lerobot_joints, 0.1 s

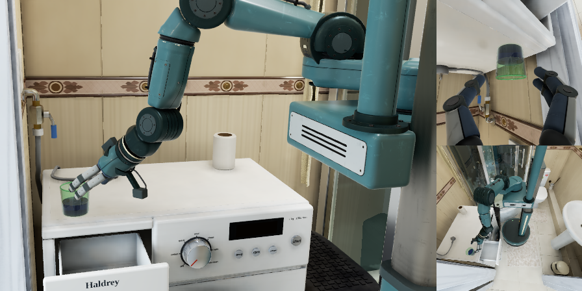R joints -47 -29 68 102 39 -39 -99, 355 515 69, 54 51 -67, -68 73 0, 70, tips 0 -43 122, 10 41 123, -10 42 123. Torso joints 811. Camera -642 590 421, 91 -32 -26, -32 -95 4
{"j1.pos": -46.8, "j2.pos": -28.8, "j3.pos": 67.7, "j4.pos": 101.5, "j5.pos": 39.3, "j6.pos": -39.2, "j7.pos": -99.2, "grip.pos": 66, "thumb_x.pos": 0.0, "thumb_y.pos": -43.0, "thumb_z.pos": 122.3, "index_x.pos": 9.7, "index_y.pos": 41.5, "index_z.pos": 122.8, "middle_x.pos": -9.7, "middle_y.pos": 41.8, "middle_z.pos": 122.9, "t1.pos": 811.5}

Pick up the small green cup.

{"j1.pos": -48.0, "j2.pos": -24.7, "j3.pos": 74.7, "j4.pos": 90.4, "j5.pos": 38.9, "j6.pos": -35.7, "j7.pos": -102.4, "grip.pos": 65, "thumb_x.pos": 0.0, "thumb_y.pos": -41.9, "thumb_z.pos": 122.3, "index_x.pos": 9.7, "index_y.pos": 40.8, "index_z.pos": 122.9, "middle_x.pos": -9.7, "middle_y.pos": 41.4, "middle_z.pos": 123.0, "t1.pos": 811.5}
